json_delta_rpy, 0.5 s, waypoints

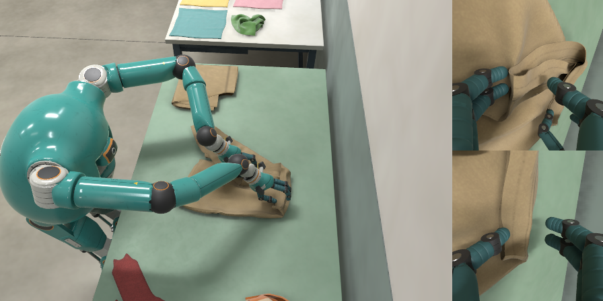R 764 -44 839, 65 0 -76, 76 -1 65, 43, tips 0 -31 145, 12 30 146, -12 29 146. L 644 79 840, 64 1 -77, 77 0 64, 48, tips 0 33 145, 12 -32 147, -12 -32 147. Base. Camera 666 -918 2099, -7 65 -75, 100 7 -3

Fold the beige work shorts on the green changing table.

{"right": {"position": {"x": 6.0, "y": -1.1, "z": 0.3}, "rotation": {"roll": 0.1, "pitch": -0.9, "yaw": 0.0}, "thumb": {"thumb_x": 0.0, "thumb_y": -0.6, "thumb_z": -0.4}, "index": {"index_x": 0.0, "index_y": 0.4, "index_z": 0.1}, "middle": {"middle_x": 0.0, "middle_y": 0.3, "middle_z": 0.1}}, "left": {"position": {"x": 4.1, "y": 1.9, "z": -3.7}, "rotation": {"roll": -0.2, "pitch": 6.1, "yaw": 0.0}, "grip": 0.37, "thumb": {"thumb_x": 0.0, "thumb_y": -0.1, "thumb_z": 0.3}, "index": {"index_x": 0.0, "index_y": 0.0, "index_z": -0.9}, "middle": {"middle_x": 0.0, "middle_y": -0.5, "middle_z": -0.2}}, "base": {"forward": 0.1, "left": 0.2, "turn_left": 0.0}}
